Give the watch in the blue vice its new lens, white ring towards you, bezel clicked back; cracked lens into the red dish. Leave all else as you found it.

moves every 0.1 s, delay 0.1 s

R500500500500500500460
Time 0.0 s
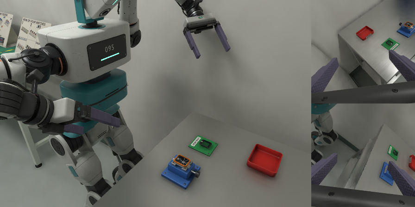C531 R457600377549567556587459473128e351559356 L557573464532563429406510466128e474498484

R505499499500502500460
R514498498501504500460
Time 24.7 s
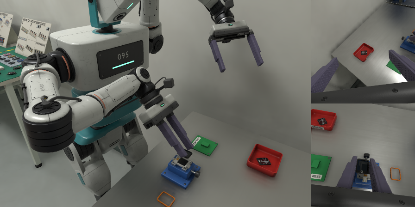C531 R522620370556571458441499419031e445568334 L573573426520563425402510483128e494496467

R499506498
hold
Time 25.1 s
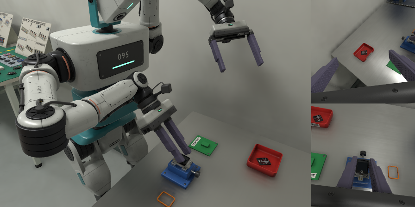C531 R521623368556571458441499420031e443569334 L573573426520563425402510483128e494496466

R500502500
R500505500
R500506500
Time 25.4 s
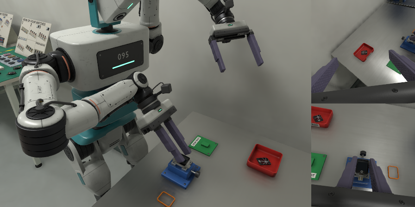C531 R521623368556571458441499420031e443570334 L573573426520563425402510483128e494496466

R500505500501500499500
R500504500
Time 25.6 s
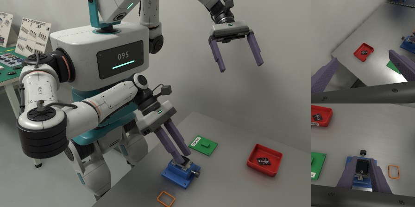C531 R521625368556571457440499420031e443570334 L573573426520563425402510483128e494496466

R500504500
R500506500
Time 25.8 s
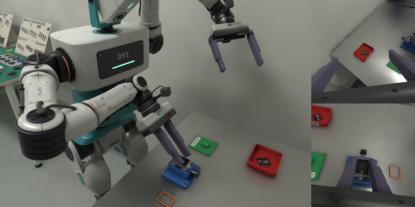C531 R521625368557571458440500420031e442571333 L573573426520563425402510483128e494496466

R500508500
R500511500
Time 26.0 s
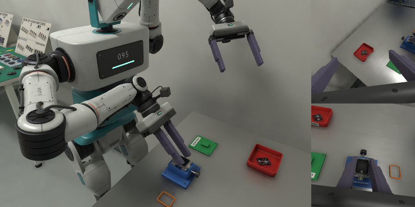C531 R521625368557570458440500420031e442572333 L573573426520563425402510483128e494496466

R500513500
R500513500e501502501
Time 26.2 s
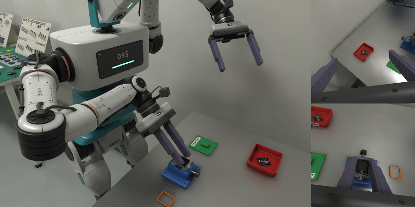C531 R521626368558570457440500420031e442572333 L573573426520563425402511483128e494495466

hold
R500514500
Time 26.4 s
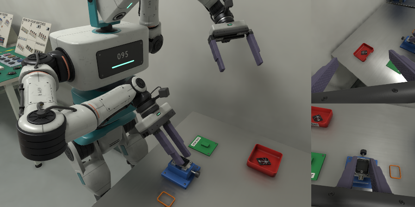C531 R521626368558569457440500420031e442572334 L573573426520563425402511483128e494495466

hold
hold
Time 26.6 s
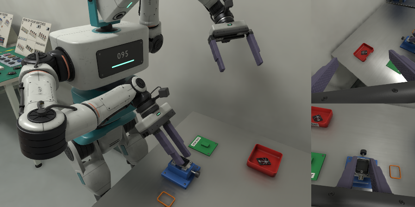C531 R521626368558569457440500420031e442571334 L573573426520563425402511483128e495495466

R500508500
R500502500502499503513
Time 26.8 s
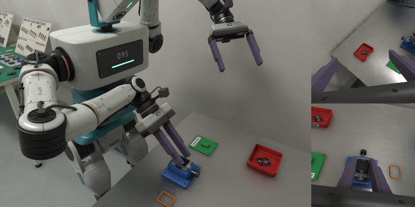C531 R521626368558569457440500420031e442571334 L573573426520563425402510483128e495495466

R500501500
hold
